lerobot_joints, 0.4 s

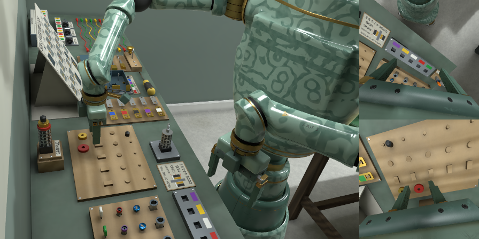R joints 90 47 -117 82 111 -70 78, 500 -336 62, -1 -1 -100, 40 92 -1, 48. L joints 85 29 -96 109 109 -99 111, 407 91 145, 0 0 -100, 1 100 0, 110. Torso joints 378. Base. Camera 935 341 688, -64 -53 -56, -71 69 15
{"right_j1.pos": 90.4, "right_j2.pos": 47.3, "right_j3.pos": -117.0, "right_j4.pos": 81.9, "right_j5.pos": 110.5, "right_j6.pos": -70.5, "right_j7.pos": 77.9, "right_grip.pos": 44, "left_j1.pos": 85.4, "left_j2.pos": 29.3, "left_j3.pos": -96.1, "left_j4.pos": 109.2, "left_j5.pos": 108.6, "left_j6.pos": -99.1, "left_j7.pos": 111.0, "left_grip.pos": 100, "t1.pos": 378.5, "forward.pos": 0.0, "left.pos": 0.0, "turn_left.pos": 0.0}

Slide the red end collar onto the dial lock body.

{"right_j1.pos": 85.8, "right_j2.pos": 43.5, "right_j3.pos": -114.6, "right_j4.pos": 69.6, "right_j5.pos": 113.0, "right_j6.pos": -69.2, "right_j7.pos": 69.0, "right_grip.pos": 44, "left_j1.pos": 85.3, "left_j2.pos": 29.3, "left_j3.pos": -96.1, "left_j4.pos": 109.1, "left_j5.pos": 108.7, "left_j6.pos": -99.1, "left_j7.pos": 110.9, "left_grip.pos": 100, "t1.pos": 378.5, "forward.pos": 0.0, "left.pos": -0.1, "turn_left.pos": 0.0}
